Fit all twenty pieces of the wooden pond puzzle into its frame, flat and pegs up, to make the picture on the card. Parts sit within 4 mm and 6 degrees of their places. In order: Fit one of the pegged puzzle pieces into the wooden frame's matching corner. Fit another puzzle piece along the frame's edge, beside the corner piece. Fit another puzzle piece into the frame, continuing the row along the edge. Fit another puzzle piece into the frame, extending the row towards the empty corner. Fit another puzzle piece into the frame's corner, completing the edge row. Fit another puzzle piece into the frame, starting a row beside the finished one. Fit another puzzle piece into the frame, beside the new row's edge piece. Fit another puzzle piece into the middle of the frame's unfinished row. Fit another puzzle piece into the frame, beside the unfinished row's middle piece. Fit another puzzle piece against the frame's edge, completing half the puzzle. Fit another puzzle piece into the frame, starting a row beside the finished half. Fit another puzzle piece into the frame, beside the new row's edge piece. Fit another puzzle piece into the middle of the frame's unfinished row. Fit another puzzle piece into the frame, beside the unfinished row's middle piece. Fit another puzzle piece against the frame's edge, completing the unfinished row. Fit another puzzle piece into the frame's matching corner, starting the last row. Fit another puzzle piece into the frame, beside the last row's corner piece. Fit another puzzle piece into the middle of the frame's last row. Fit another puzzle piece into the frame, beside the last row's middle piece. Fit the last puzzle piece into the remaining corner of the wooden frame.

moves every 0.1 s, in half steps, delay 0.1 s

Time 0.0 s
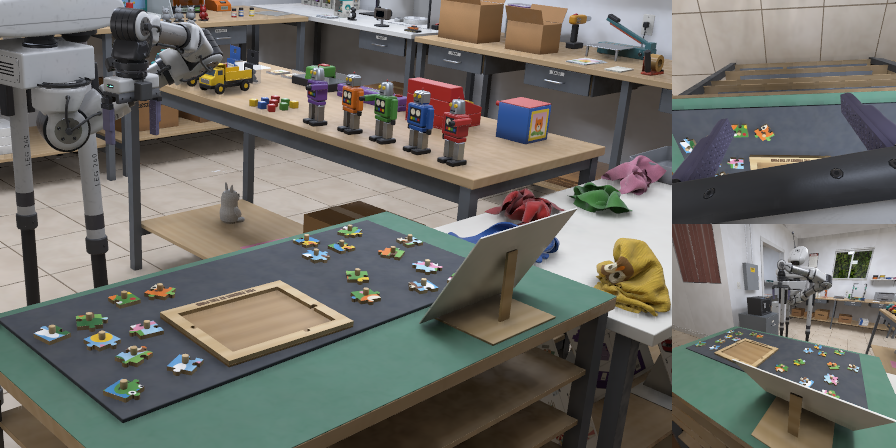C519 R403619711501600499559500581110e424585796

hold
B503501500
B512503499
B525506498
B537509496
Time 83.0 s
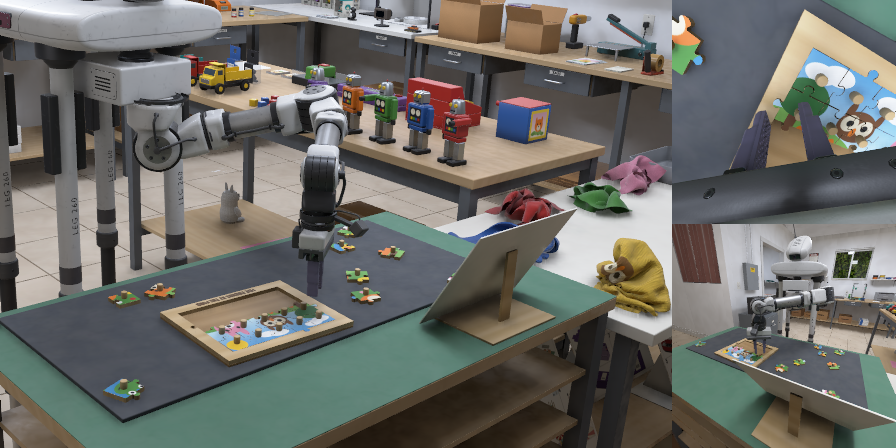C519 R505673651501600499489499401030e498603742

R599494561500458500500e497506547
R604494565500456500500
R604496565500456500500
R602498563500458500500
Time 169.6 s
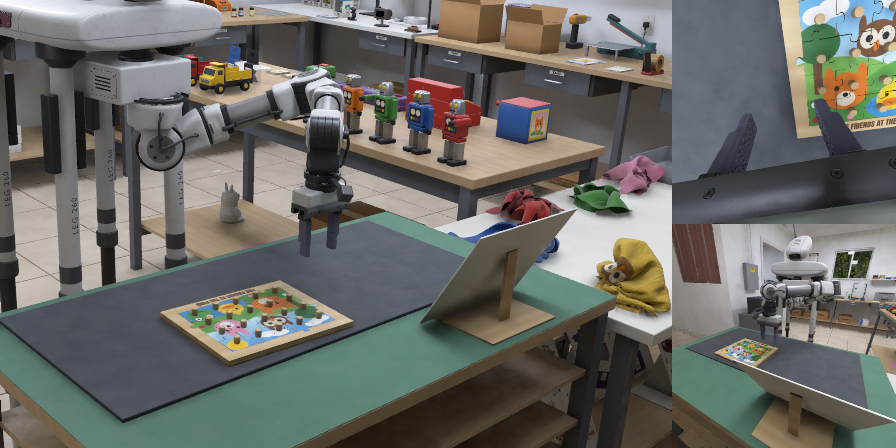C519 R502658661501600500428500430060e494597752

hold
hold
hold
hold
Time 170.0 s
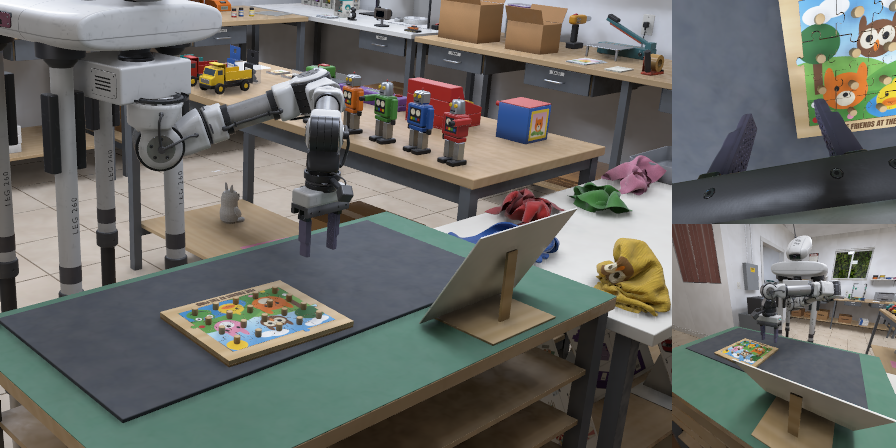C519 R502658661501600500428500430060e494597752

done
